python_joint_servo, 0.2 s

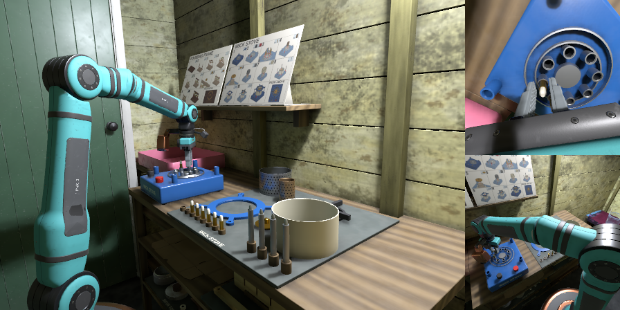R joints -30 6 102 0 72 -110, 624 321 112, -1 0 -100, -64 -77 0, 22. Camera 25 -885 391, 56 81 -18, 82 -58 -4
arm.servo_j([-0.517, 0.112, 1.775, 0.003, 1.258, -1.926])
arm.gripper.move(0.022)

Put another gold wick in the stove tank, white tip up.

arm.servo_j([-0.517, 0.103, 1.750, 0.003, 1.288, -1.922])
